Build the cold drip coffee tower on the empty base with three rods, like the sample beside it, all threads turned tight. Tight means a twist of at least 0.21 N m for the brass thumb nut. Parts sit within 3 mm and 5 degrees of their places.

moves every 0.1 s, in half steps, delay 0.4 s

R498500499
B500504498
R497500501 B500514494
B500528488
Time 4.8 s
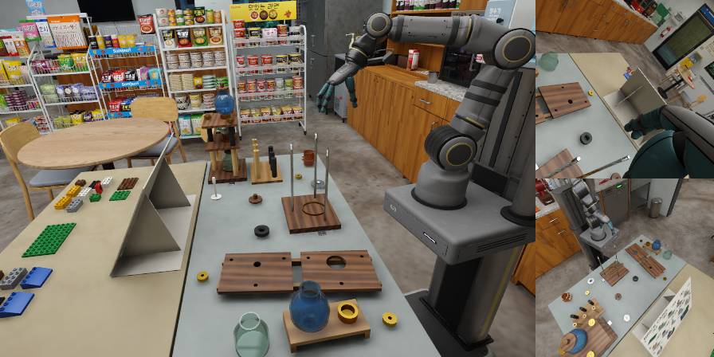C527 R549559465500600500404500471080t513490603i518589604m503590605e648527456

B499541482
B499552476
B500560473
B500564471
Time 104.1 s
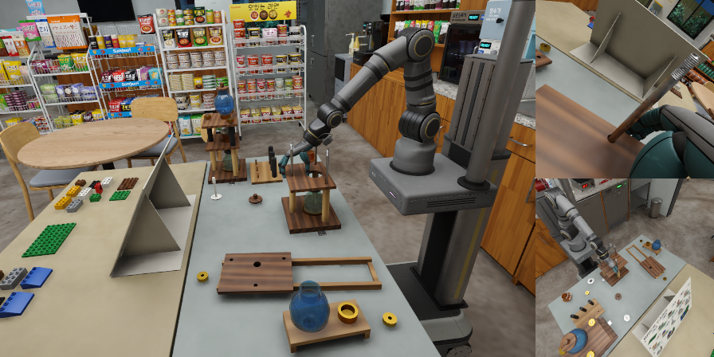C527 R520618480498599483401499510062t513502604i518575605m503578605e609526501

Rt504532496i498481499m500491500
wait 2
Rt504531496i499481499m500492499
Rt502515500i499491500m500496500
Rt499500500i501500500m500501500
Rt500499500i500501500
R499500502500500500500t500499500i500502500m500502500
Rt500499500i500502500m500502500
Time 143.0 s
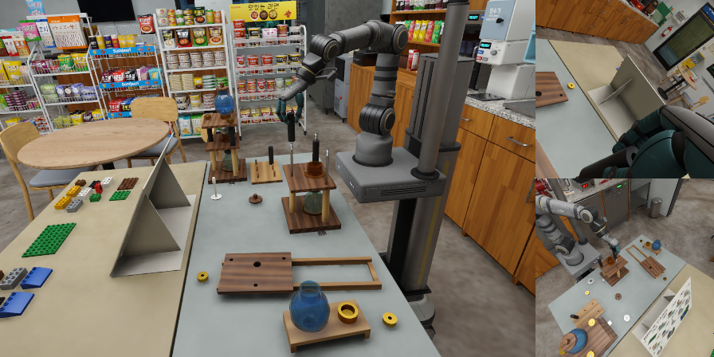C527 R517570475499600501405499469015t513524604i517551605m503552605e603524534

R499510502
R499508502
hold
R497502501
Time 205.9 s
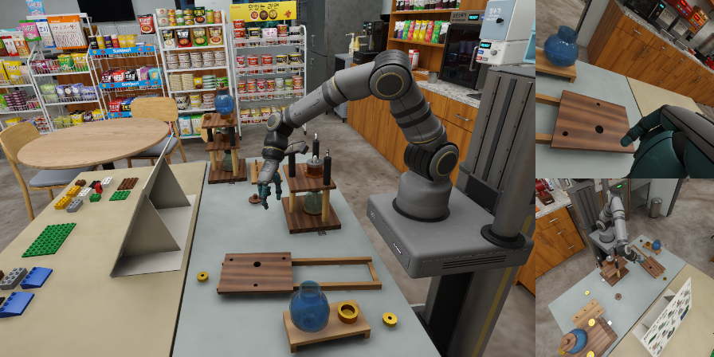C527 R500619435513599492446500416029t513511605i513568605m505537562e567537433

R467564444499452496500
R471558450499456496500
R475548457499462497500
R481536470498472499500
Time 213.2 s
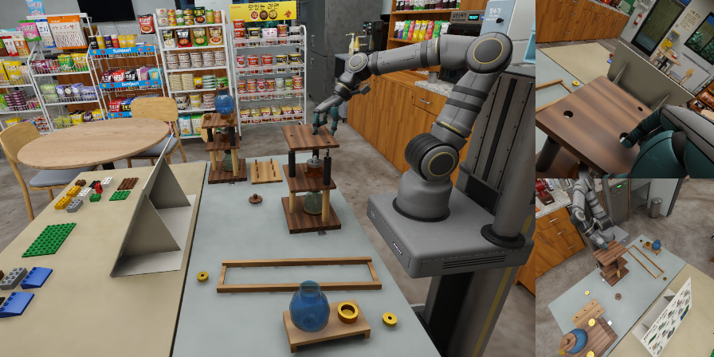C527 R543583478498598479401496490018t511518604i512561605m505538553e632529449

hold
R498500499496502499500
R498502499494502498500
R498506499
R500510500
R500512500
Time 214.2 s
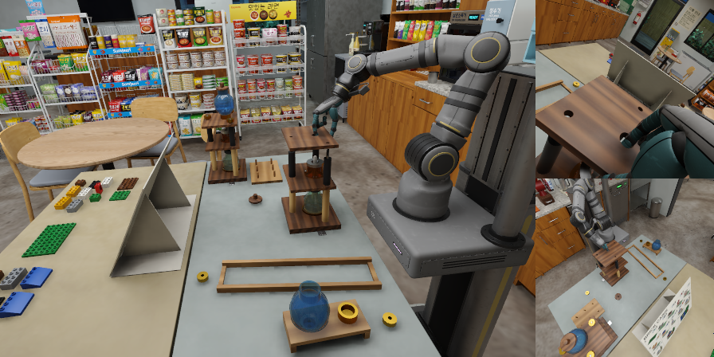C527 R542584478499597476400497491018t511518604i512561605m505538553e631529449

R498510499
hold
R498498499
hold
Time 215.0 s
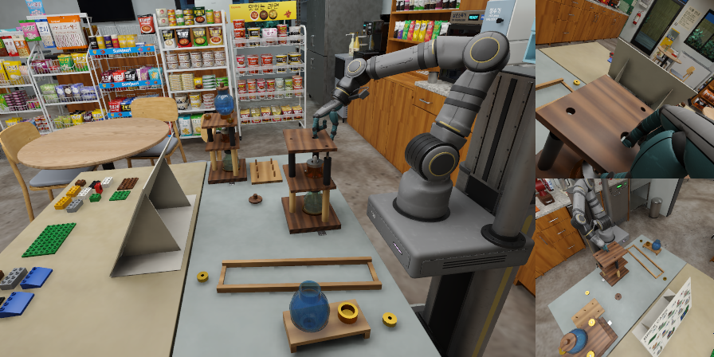C527 R542586478499597477400497491018t513518604i512561605m505538553e631529450

R497500501500498500500
R497500501500494500500
R497498501500492500500
R497498501500492500500
R497500501500494500500
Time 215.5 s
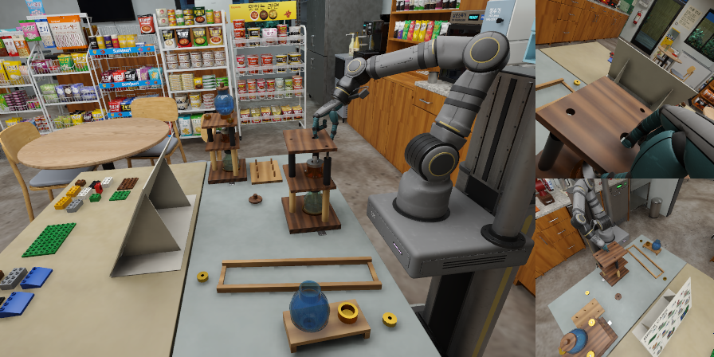C527 R542586478499597476400497491018t513518604i512561605m505538553e631529450

R497502501
R498504499
R498506499500498500500
R500506500
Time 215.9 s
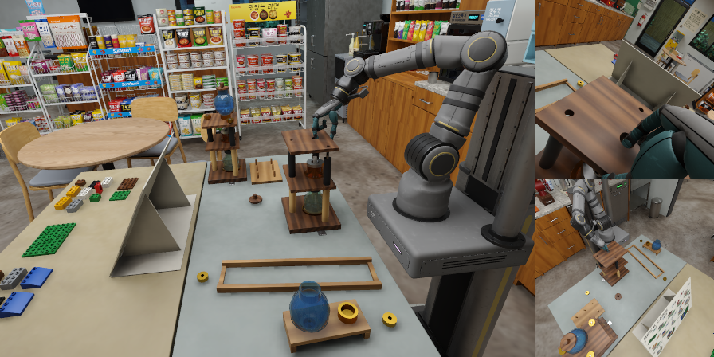C527 R542586478500597477401497487018t512518604i512561605m505538553e630528450

hold
hold
hold
R497510501500502500500
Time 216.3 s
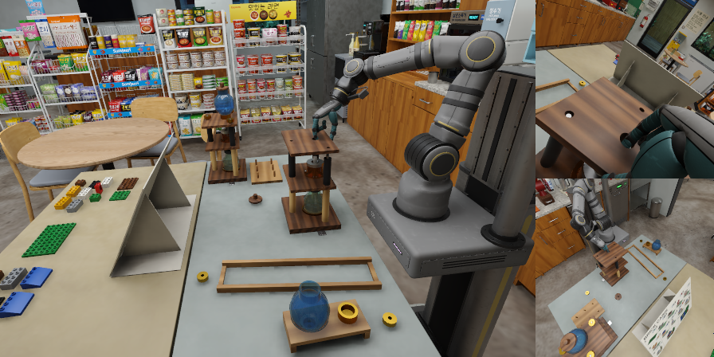C527 R542587478501597477401497486018t512518604i512561605m505538553e629528451

R497520501
R498526499
R498524499
R498520499
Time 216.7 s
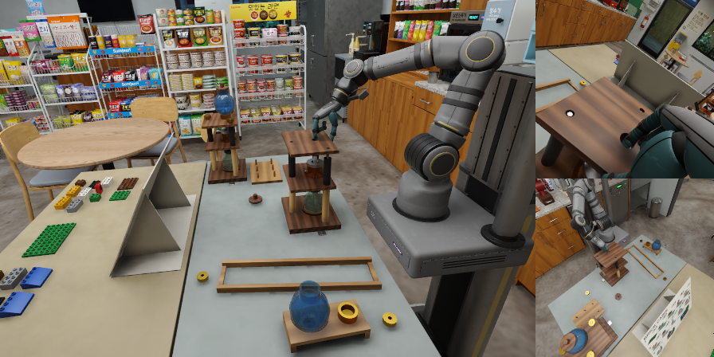C527 R542588478501597477401497486018t512518604i512561605m505538553e629528451

R497518501
hold
R498506499
hold
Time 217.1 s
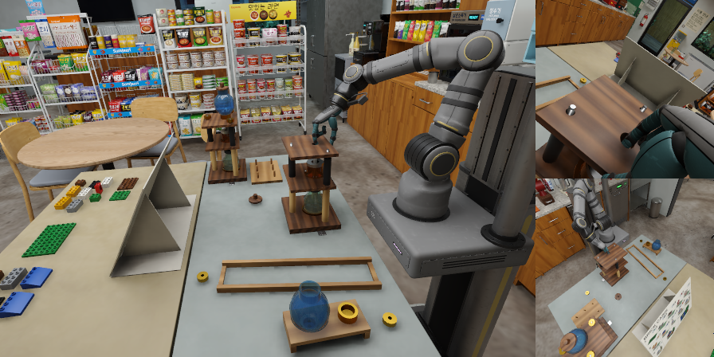C527 R542592478501597477401497487018t512518604i512561605m505538553e629528451

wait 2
Rt500513497i502487497
Rt500499500i500499500
Ri500501500
Rt500498500i500501500
Rt500499500i500502500
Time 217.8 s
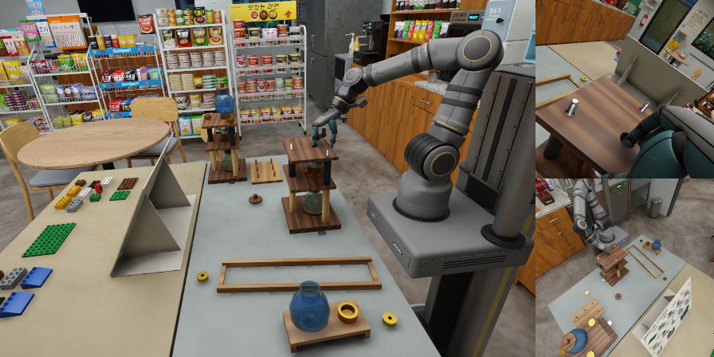C527 R542593478501597477401497487020t512517604i512562605m505538553e628528451

Rt500498500i500502500
Rt500493500i500506500m500499504
Rt501495500i501505500m500500505
Ri501503500m500500505
Rm500500505
R498488499m500500504
R496468499m500499504
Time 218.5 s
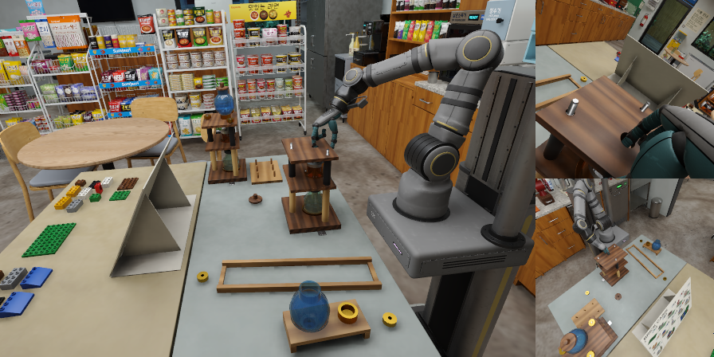C527 R542593478500597477401497487028t512511605i512567605m505537555e628528451

R489452494
R480450484
R460458469503502499500
R438470448504502499500
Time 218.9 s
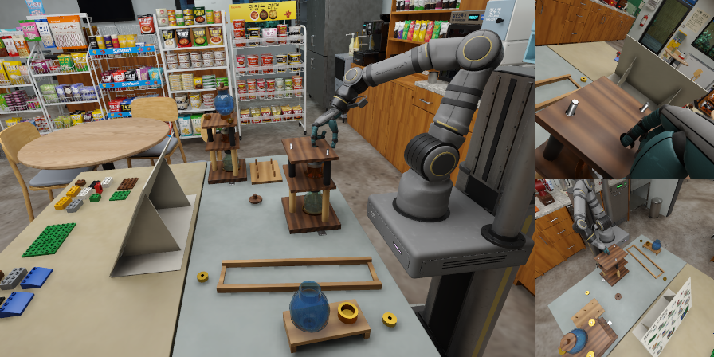C527 R542592478500597477401497487029t513511604i513568605m505537561e629528451

R414482430506502500500
R400490416506502500500
R390496408508502501500
R385500405508502501500
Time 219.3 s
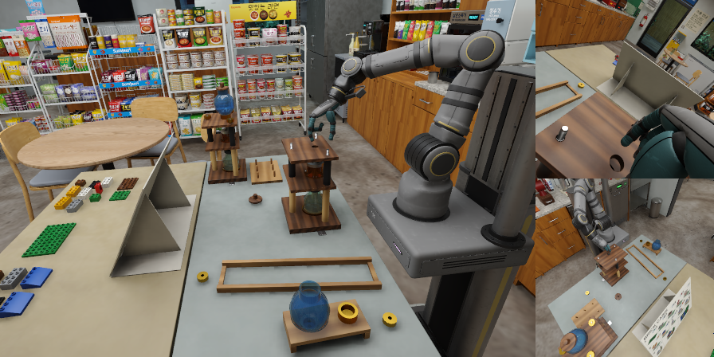C527 R537584474501598478401498487029t513510604i513568605m505536562e628528450

R390504408508502501500
R401506419508502503500
R414516430506500502500
R424530437506500502500
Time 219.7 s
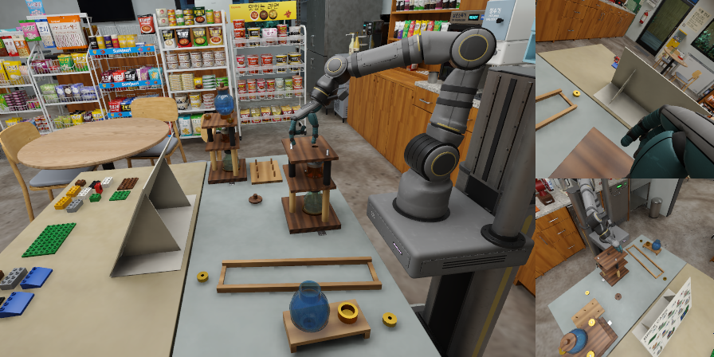C527 R520583460501598482401499488029t513510604i513568605m505536562e618525448

R424550437506500502500
R421570434506502502500
R416584430506502502500
R414594430506502500500
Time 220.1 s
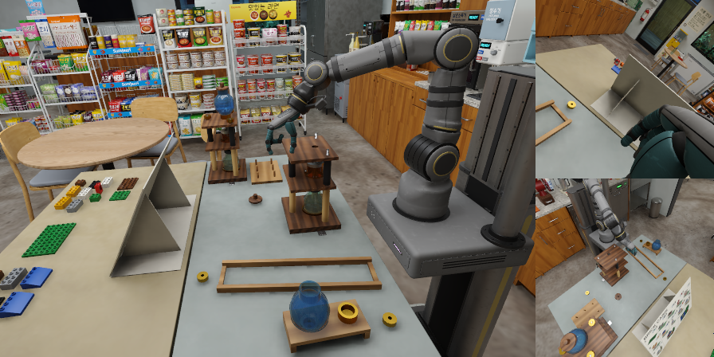C527 R506585448501599486401499489029t513510604i513568605m505536562e606524445

R414598430506502500500
R414600430506502500500
R414600430506502502500
R414600430506500502500
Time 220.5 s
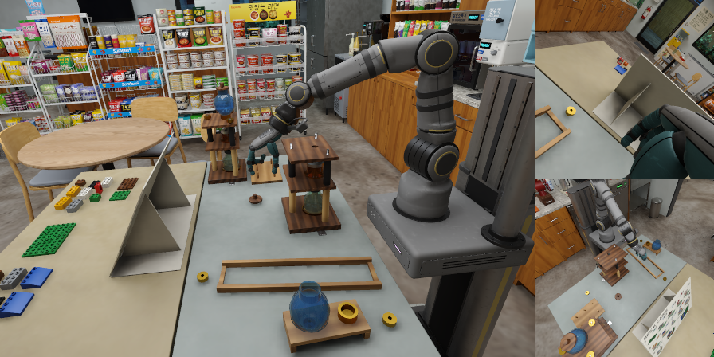C527 R492598437500599490401499489029t513510604i513568605m505536562e591525440

R414600430506500502500
R414600430508500503500
R414598430508502503500
R416598432508502503500
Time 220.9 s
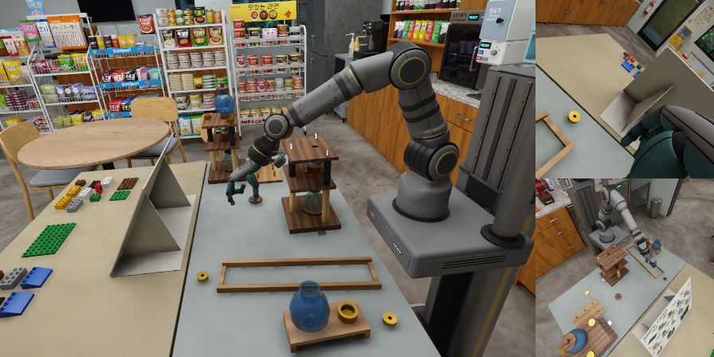C527 R479614425501600493400500490029t513510604i513568605m505536562e574532432

R421590436506502502500
R431580444
R446562455504500501500
R459546466
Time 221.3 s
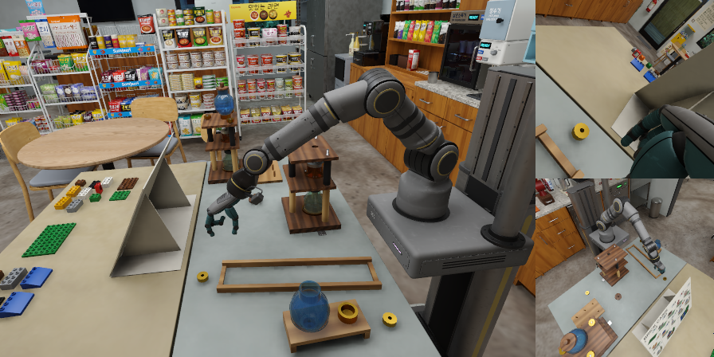C527 R465630414500600497400500491029t513510604i513568605m505536562e560547423

R473530480
hold
hold
R497500501
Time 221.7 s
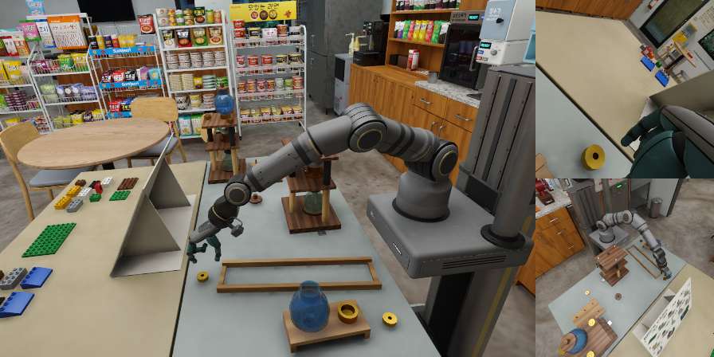C527 R455642405500600500400500491029t513510604i513568605m505536562e552562417

hold
hold
R499518502t500501500i500499500
R501534503502502501500t500506500i500494500
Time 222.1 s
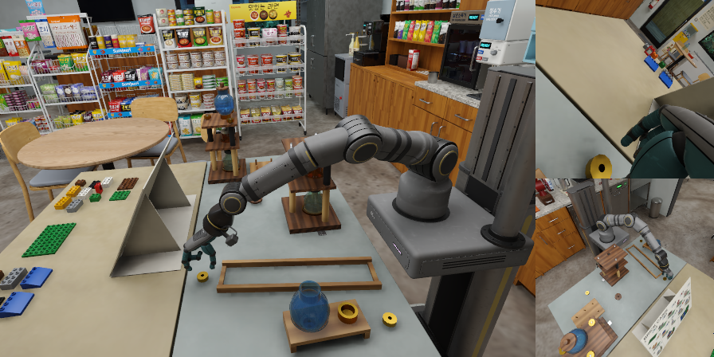C527 R453644404500600500400500491029t513510604i513568605m505536562e550565416

R501546503t500502500i500498500
R502542501t500508499i501493499m500500499
R500528500t500499500i500502500m500500501
R500514500
Rm500500501
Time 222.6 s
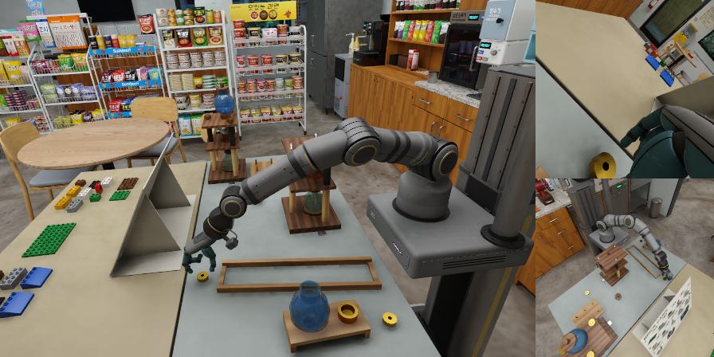C527 R453648404500600500400500492024t513514605i513564605m505536562e550568416

hold
hold
hold
hold
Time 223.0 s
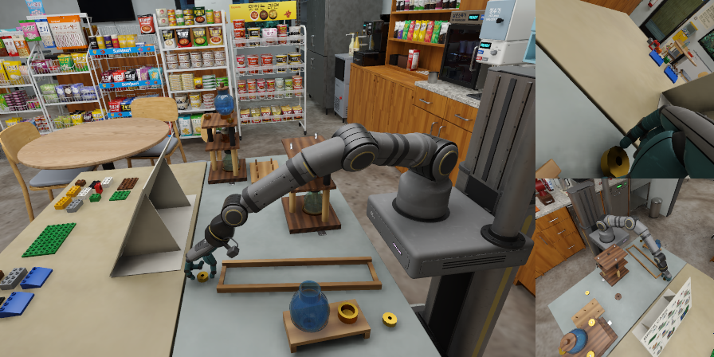C527 R453652404500600501400500492025t513513604i513566605m505536563e549570415

R501498503
R503498503
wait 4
Rt500506500i500495500
hold
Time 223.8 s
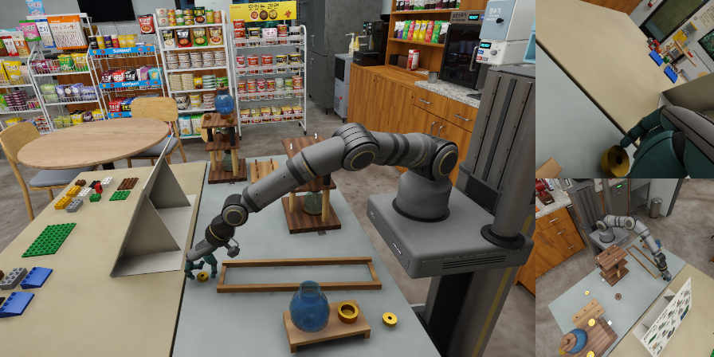C527 R453652404500600501400500492026t513513605i513566605m505536563e549569415

Ri500495500
Rt500505500i500496500
Rt500504500i500496500
Rt500504500i500496500
Rt500505500i500498500
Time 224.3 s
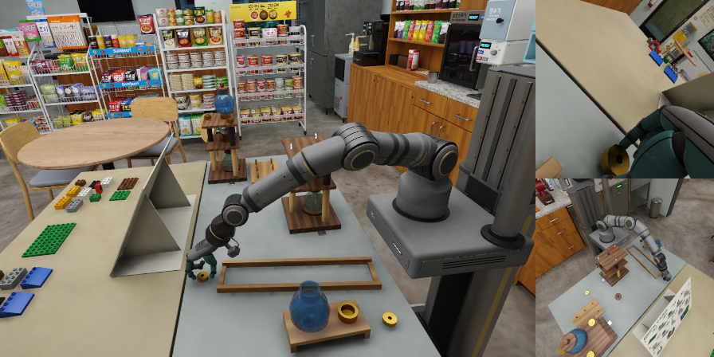C527 R453652404500600501400500492019t513518605i513562605m505536563e549569415

Rt500503499
Rt500506498i501494499m500500498
Rt500509497i501489497m500500497
R499488502
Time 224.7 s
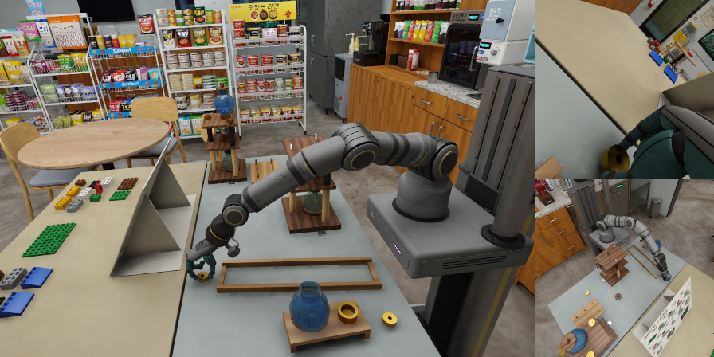C527 R453652404500600501400500492015t513521605i513559605m505536563e549569415

R501466503t500510498i501489498m500500497
R506446508t501510498m500500497
R515434518498502499500
R530428534499506497500m500500497
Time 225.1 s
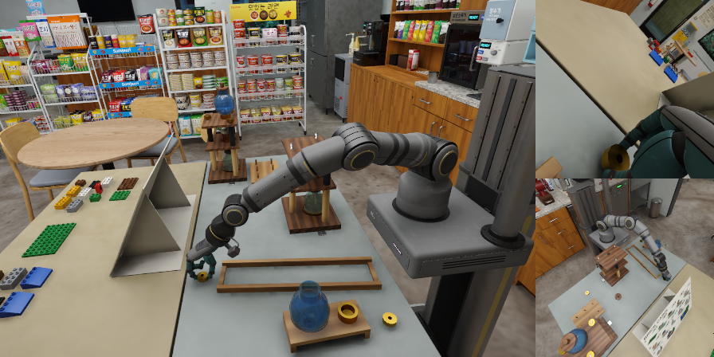C527 R453652404500600501400500492013t513522604i513558605m505536560e549569415

R547424553501510498500
R560420565500512500500
R568416577500512500500m500500498e564406518
R573414583500512500500e569410522
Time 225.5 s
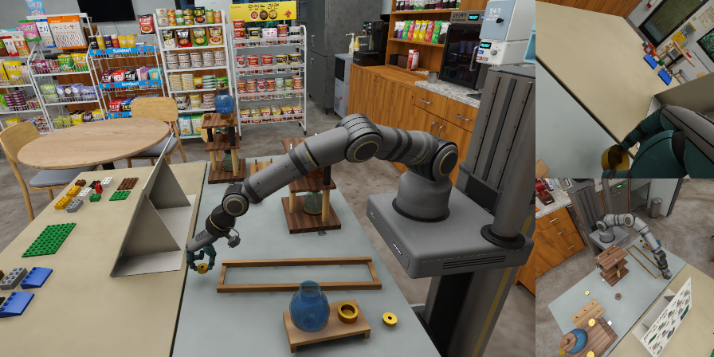C527 R455642407500600500400500493012t513522604i512558605m505536557e552562416

R575414583501512498500e574416526
R575414583501514498500m500501498
R575412583501514498500
R575412583501514498500
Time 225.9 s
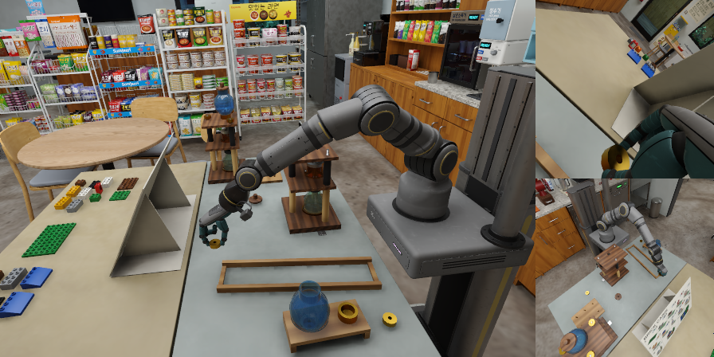C527 R465629418499600500400499499012t513522604i512558605m505536555e561546419

R575412583501514498500
R574412585501514498500
R574412585500514500500
R574412585500512500500
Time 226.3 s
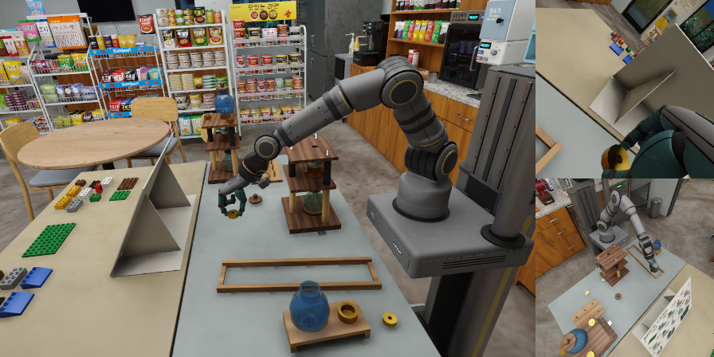C527 R477615431499600500400499507013t513522604i512558605m505537553e574534425

R574414585501514498500
R575418588501514498500
R576420590501514498500
R578426593501514498500
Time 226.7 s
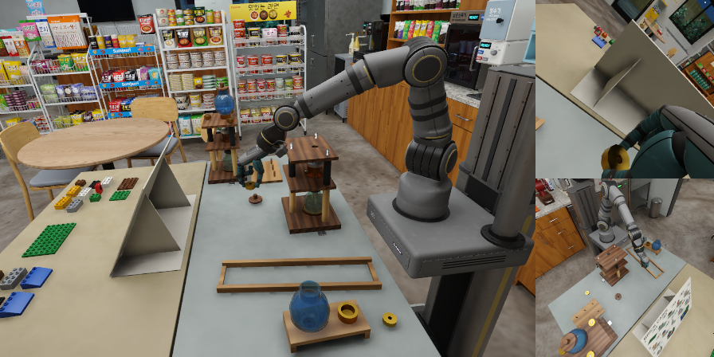C527 R490601444499600500401499514013t513522604i512558605m505537553e589526433

R579434594501516498500
R575450588503516499500
R568470579502514501500
R556488564502510501500
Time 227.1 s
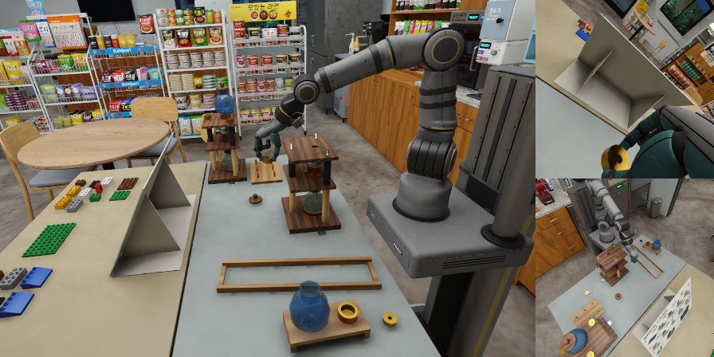C527 R502588458500600500402500521013t513522604i512558605m505537553e605524450

R540500548500508500500
R525504530
R511504517
R504502508501502498500
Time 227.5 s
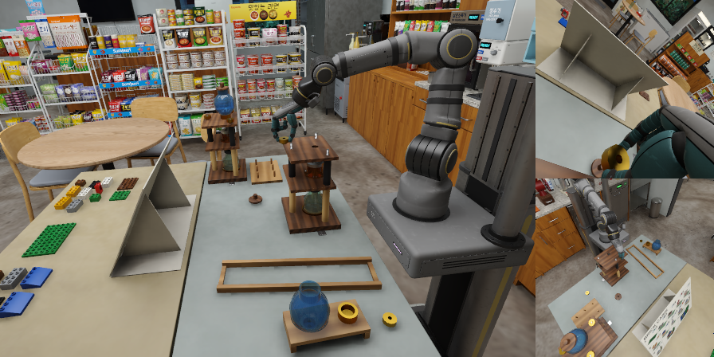C527 R514582472499600500404499529013t513522604i512558605m505537553e617527459

Rt499510498i502490497
hold
hold
hold
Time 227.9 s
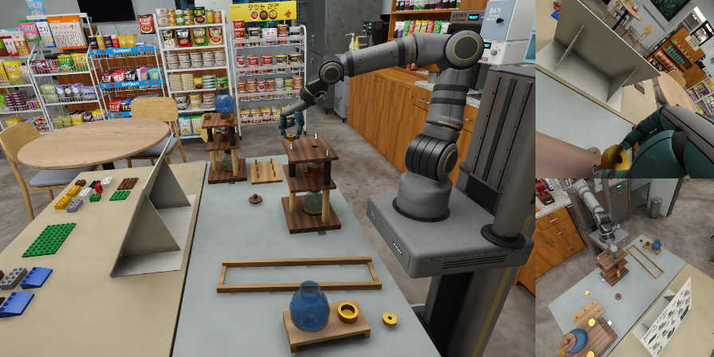C527 R517582475500600500405500531013t513522604i512558605m505537553e620528460

R498500499
hold
R496502499
Rt502511498
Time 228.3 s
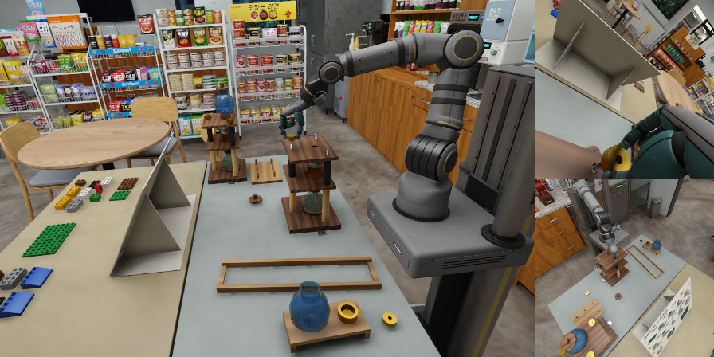C527 R517582476500600501405500531013t512522605i513558605m505537553e620528460

hold
hold
hold
R499500502
R499500502498500499500
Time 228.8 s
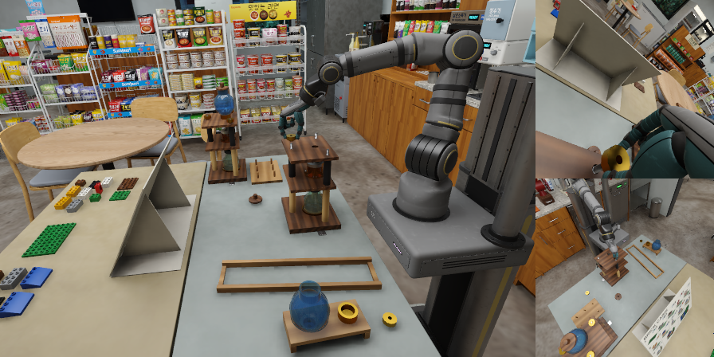C527 R517583475500600501405500531013t512522605i513558605m505537553e620528460

R499504502
R498506499
R498510499
R498512499
R499512502
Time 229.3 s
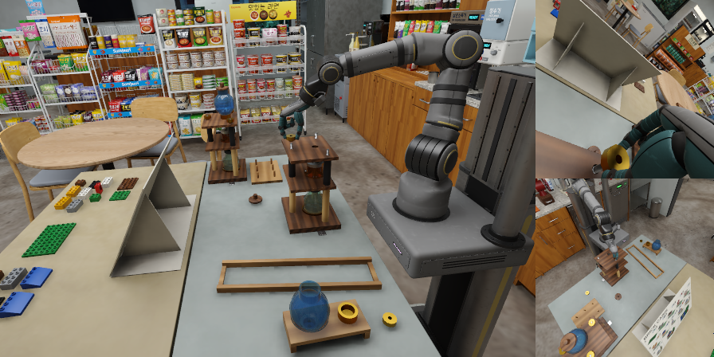C527 R517583475500600500405500531013t513522605i513558605m505537553e620528460

R499512502
R499512502
R498512499
R498512499
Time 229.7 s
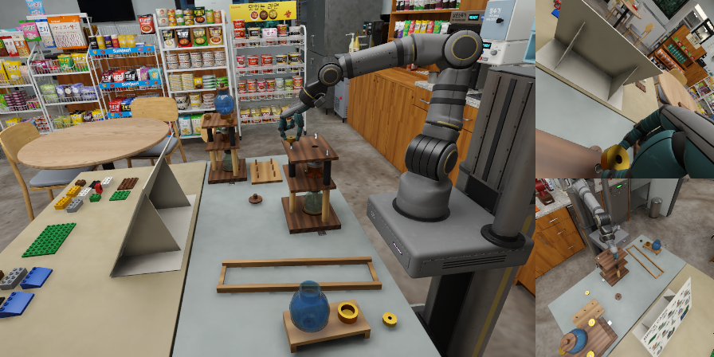C527 R517584475500600500405500531013t513522605i513558605m505537553e619527460

R498512499
R499510502
hold
hold
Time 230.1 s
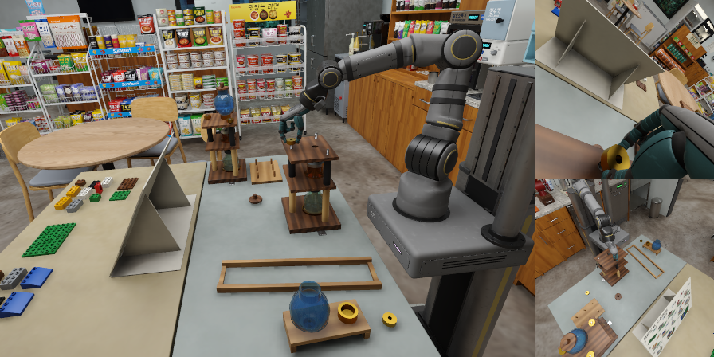C527 R517587475500600500405500531013t513522605i513558605m505537553e619527459

hold
R498502499t501505499i500495499
Rt499500500i499500500
Rt500499500i500501500
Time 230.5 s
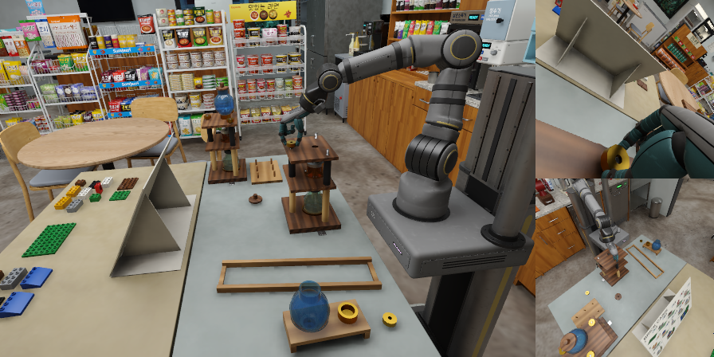C527 R517588475500600500405500531015t513520605i513559605m505537553e619527459

Rt500498500i500502500
Ri501502500
Rt500497500i500503500
Rt500491499i500508500m500499504
Rt500490499i500508500m500499506
Rm500499507
Rt500497500i500502500m500500505
Rm500500504
hold
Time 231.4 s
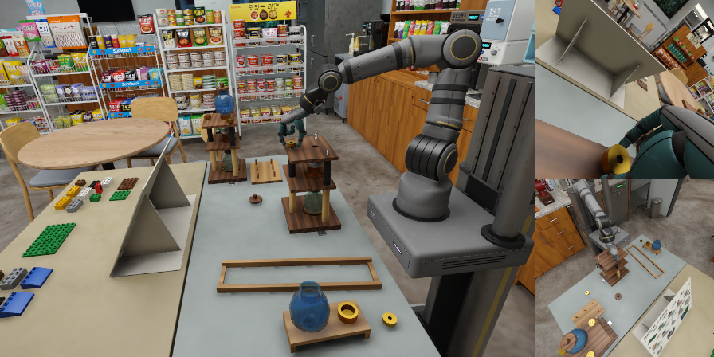C527 R517588475500600500405500531023t513515605i513565605m505537555e619527459

R490498503
R474498508500498500500
R465498504500496500500
R464500494
R469500485502494501500
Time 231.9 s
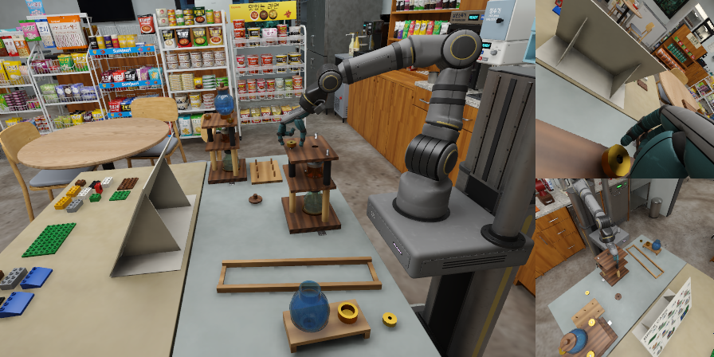C527 R517588475500600500405500531029t513510604i513568605m505536562e619527459

R470500483
R469500491499494502500t502508500
R471500503t502510500e475498500
R477500517500496500500t500511500
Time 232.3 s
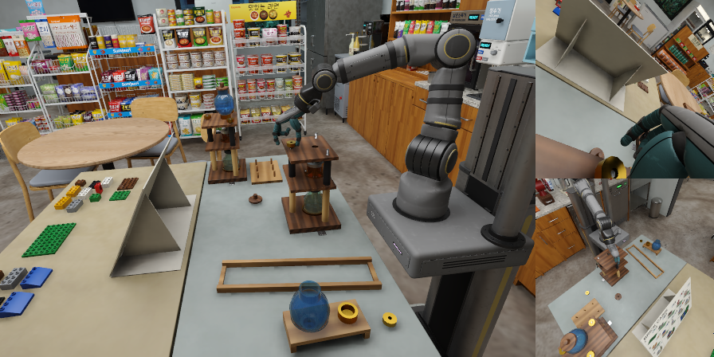C527 R513588476501600500404501530034t511506604i513568605m505536562e614526458

R486500529500496500500t498511500
R496500535t496510500
R506502538500494500500t492508499
R517502536500494500500t490503499
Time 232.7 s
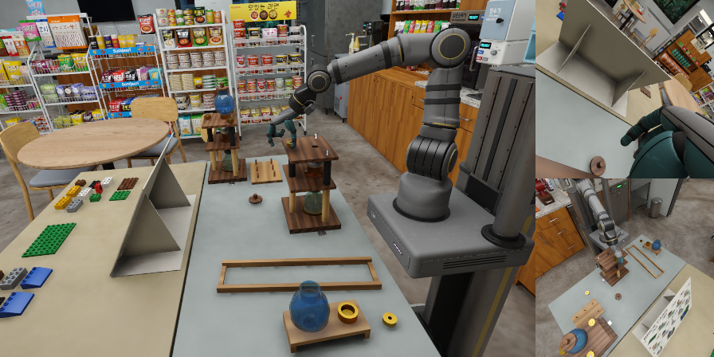C527 R508588474500600500404500527034t516505604i513568605m505536562e609525457

R524504528500494500500t488497500
R528504512500494500500t490491501
R527502497t493488501
R521502484500494500500t497487501
